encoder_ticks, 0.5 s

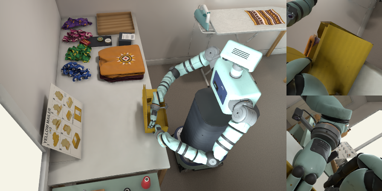R joints 54 20 -45 86 66 -42 -10, 545 99 90, 34 38 -86, 26 84 47, 0, tips 12 36 103, 18 43 106, 3 41 105. L joints 39 36 -30 89 104 -72 -56, 517 102 17, 32 -23 -92, 14 97 -19, 3, tips 10 -35 102, 17 -50 104, 4 -51 104. Torso joints 230. Base. Camera 754 754 1368, -13 -57 -81, -99 16 4
2657,2274,1540,3029,2795,1566,1936,0,12,36,103,18,43,106,3,41,105,2495,2457,1707,3060,3226,1227,1413,3,10,-35,102,17,-50,104,4,-51,104,230,0,0,2048

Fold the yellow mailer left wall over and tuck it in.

2628,2286,1539,3017,2863,1668,1821,0,13,37,103,18,41,105,3,40,105,2492,2445,1704,3039,3218,1232,1392,0,16,-56,91,17,-37,99,4,-43,101,230,0,0,2048
